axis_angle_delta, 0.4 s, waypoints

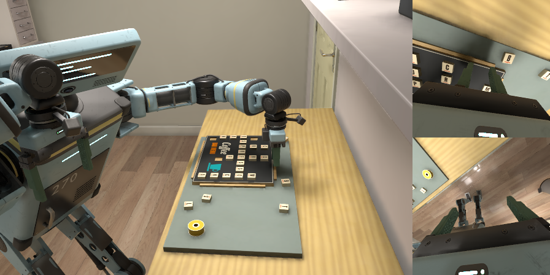R 367 -227 1136, 0 0 -100, 0 -100 0, 110. L 582 425 875, 1 -1 -100, 43 -90 2, 36. Base. Camera 929 -628 1505, -45 78 -44, 88 47 -7

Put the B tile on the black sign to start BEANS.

right position: 0.0 0.0 0.0
left position: 4.8 -4.6 -1.2; rotation: 0.03 -0.12 0.99 2.5
base: 0.0 0.0 0.0
